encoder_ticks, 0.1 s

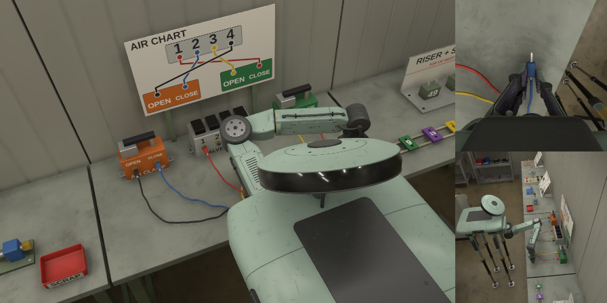R joints -10 104 82 120 -106 -90 -31, 478 -325 874, 0 0 -100, -98 -17 0, 14. Torso joints 599. Base. Camera -269 303 1996, 65 -19 -73, -36 -93 -7
1938,3233,2979,3408,841,1025,1695,14,599,0,0,2048

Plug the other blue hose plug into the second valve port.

1924,3257,2937,3394,798,996,1672,0,600,0,0,2048
